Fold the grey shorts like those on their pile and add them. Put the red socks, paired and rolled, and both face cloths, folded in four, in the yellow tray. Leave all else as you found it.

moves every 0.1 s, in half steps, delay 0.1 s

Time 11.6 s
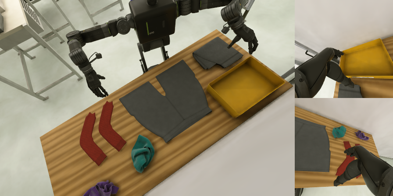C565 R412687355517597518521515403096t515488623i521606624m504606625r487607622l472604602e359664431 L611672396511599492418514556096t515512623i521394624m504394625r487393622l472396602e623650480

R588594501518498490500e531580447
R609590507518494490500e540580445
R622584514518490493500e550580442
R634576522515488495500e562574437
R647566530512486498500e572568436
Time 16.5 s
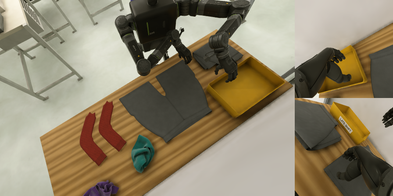C565 R542729433500600500580500440049t516517624i521580625m504583625r488583622l472585609e468691391 L584692359502600499437502577050t515484624i521420625m504418625r488417622l473415609e609653444

R498508504500502500500i500502500 L467562446500518503500t500506500i500498500m500500501
R498510504 L470566447498518501500
R498510504500502500500e501516507 L475570453498518501500i500499500
R497510503t500499500e498524510 L478574456498518501500
R497510503500502500500e496526511 L482578460499518498500
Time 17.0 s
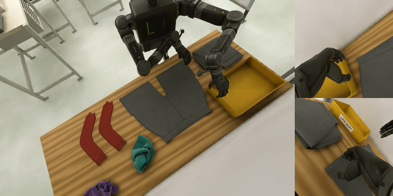C565 R542732433500600500579500439056t515512624i521582625m504583625r488583622l472585609e467696393 L575713344499600501452499588056t515489624i521418625m504418626r488417622l472415609e602662435

R497510503500504500500e498524513 L484582463499516498500
R498508504 L488582468497516500500
R498508504499502498500 L492576472497514500500
L495548485499510498500
R498502501 L497516497
